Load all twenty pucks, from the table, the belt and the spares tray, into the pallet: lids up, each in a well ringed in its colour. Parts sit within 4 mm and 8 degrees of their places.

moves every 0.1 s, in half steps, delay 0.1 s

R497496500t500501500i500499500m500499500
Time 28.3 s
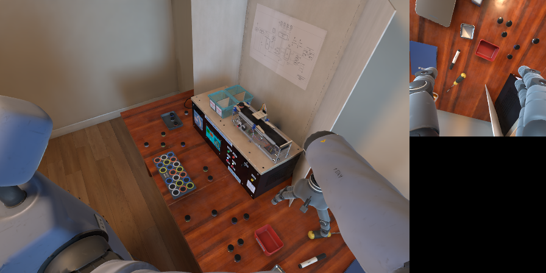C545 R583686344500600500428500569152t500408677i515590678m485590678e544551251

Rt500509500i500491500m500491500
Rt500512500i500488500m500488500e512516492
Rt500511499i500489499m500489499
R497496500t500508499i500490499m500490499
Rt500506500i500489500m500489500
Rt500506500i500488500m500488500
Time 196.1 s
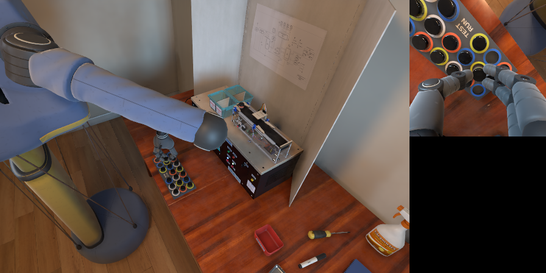C545 R446752462499600500404499528018t500479676i515520678m485520678e501619380

R496508499
R496508499
R498508500
R498508500
R498510502
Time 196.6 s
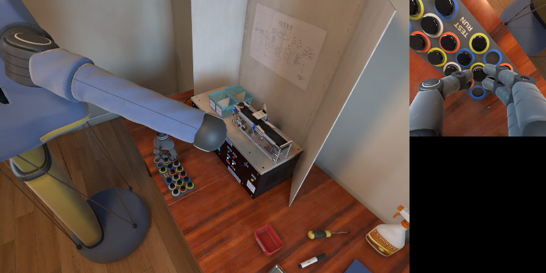C545 R445755462499600500404499527018t500479676i515520678m485520678e501620380

R498510502e500500502
R498510500
R498506500
hold
R498498502
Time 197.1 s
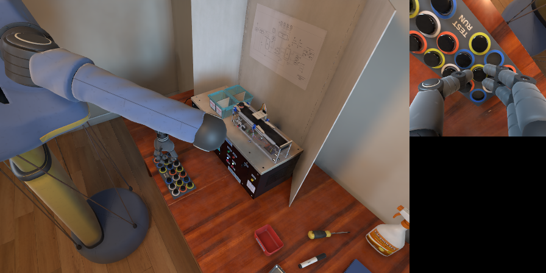C545 R446757461500600500404500528018t500480676i515520678m485520678e501621381

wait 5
Rt500503499i500497499m500497499
Rt500501500i500499500m500499500
Rt500499500i500501500m500501500
Rt500497500i500503500m500503500
R498498500t500496500i500504500m500504500
Rt500496500
Ri500503500m500503500
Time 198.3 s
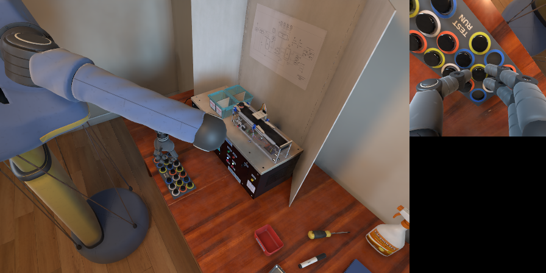C545 R446757462499600500404499528025t500476676i515523678m485523678e501621381

Rt500498500
Ri500501500
hold
R498488502
R498470504
R499456520
R503450553t500499500
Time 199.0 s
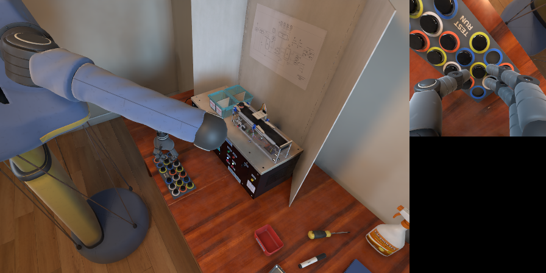C545 R446753462500600501404499527029t500474676i515525678m485525678e501620381

R505460585
R508476608i500501500e517496605
R508492612e512500608
R510496614
R508496612
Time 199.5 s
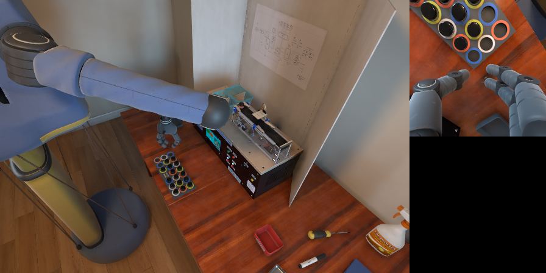C545 R448747486499600500404499528030t500473676i515526678m485525678e505618402

R508496612
R508496612500498498500
R510498612e490504595
R510498614e488500593
R510496614e485500591
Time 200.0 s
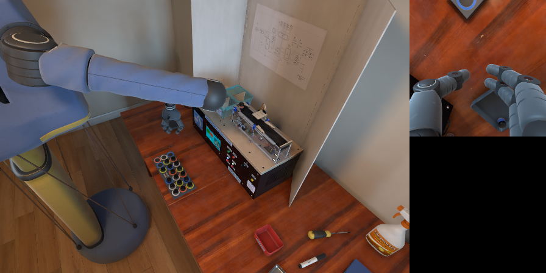C545 R452747516500600500404500527030t500473676i515526678m485525678e504620429

R508496612e481502586
R510496612e477502588
R514496611e475500586
R522496610502498500500e474500581
R535496607e474496575
